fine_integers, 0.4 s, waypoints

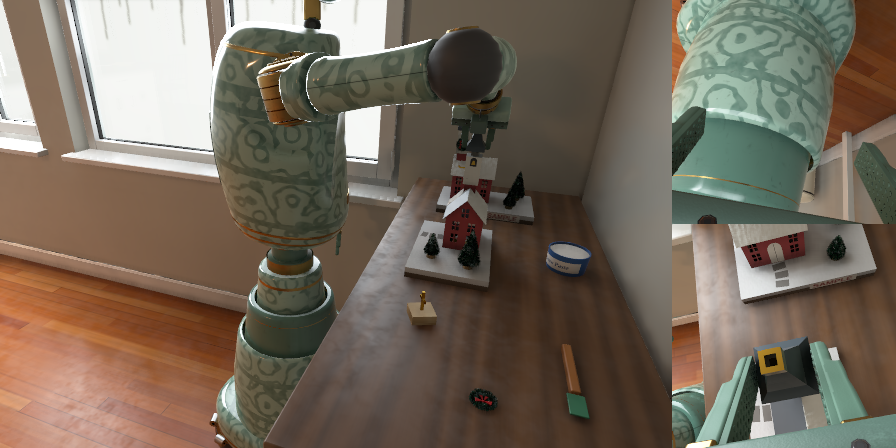R 439 -23 1093, 15 58 -80, 97 -24 0, 39. L 45 292 626, -1 -58 -82, 100 0 -1, 110. Base. Camera 203 -1008 1323, -7 91 -41, 100 9 1
43939,-2335,109273,-20970,-16319,-6996,3909,4478,29196,62609,18752,18728,-6025,11000,0,0,0

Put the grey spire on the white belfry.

43992,-2321,108734,-20992,-16383,-7064,3330,4468,29197,62620,18754,18727,-6022,11000,-9,3,-1
